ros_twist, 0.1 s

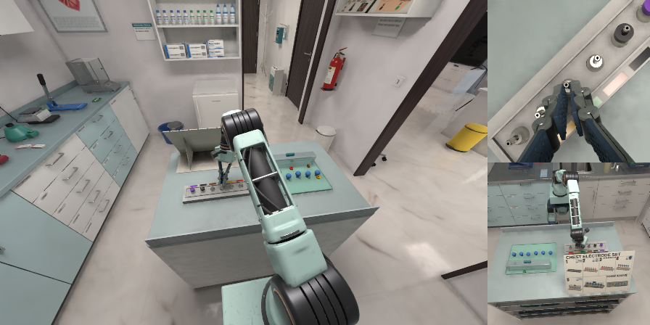R 563 144 926, -34 20 -92, 50 86 0, 7. Base. Camera 2 122 1571, 72 -11 -68, -16 -99 0

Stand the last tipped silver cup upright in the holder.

twist: {linear: {x: -0.001, y: 0.000, z: -0.007}, angular: {x: 0.01, y: 0.06, z: 0.00}}
gripper: {position: 0.000}
cmd_vel: {linear: {x: 0.000, y: 0.000}, angular: {z: 0.00}}
